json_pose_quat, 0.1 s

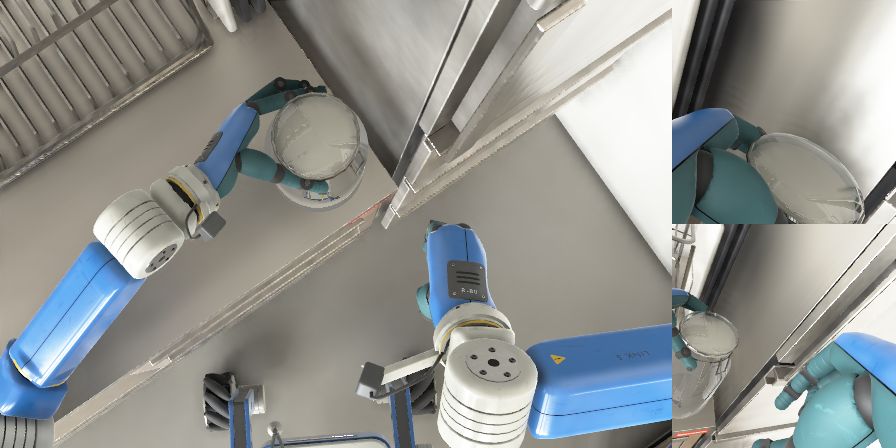R 428 -129 334, 4 12 -99, 98 -21 1, 19, tips 15 23 124, 15 70 126, 6 44 74. L 587 -29 197, -5 -91 -41, -100 5 1, 91, tips 16 5 125, 21 -101 126, 4 -101 126. Camera 380 -28 1341, 10 -2 -100, -8 -100 1
{"right": {"position": [0.428, -0.129, 0.334], "rotation": [0.037, -0.775, -0.628, -0.053], "gripper": 0.019, "thumb": [0.015, 0.023, 0.124], "index": [0.015, 0.070, 0.126], "middle": [0.006, 0.044, 0.074]}, "left": {"position": [0.587, -0.029, 0.197], "rotation": [0.396, 0.579, -0.606, 0.375], "gripper": 0.091, "thumb": [0.016, 0.005, 0.125], "index": [0.021, -0.101, 0.126], "middle": [0.004, -0.101, 0.126]}}

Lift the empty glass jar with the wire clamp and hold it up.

{"left": {"position": [0.587, -0.030, 0.197], "rotation": [0.396, 0.580, -0.606, 0.374], "gripper": 0.075, "thumb": [0.016, -0.035, 0.126], "index": [0.020, -0.076, 0.129], "middle": [0.004, -0.083, 0.125]}}
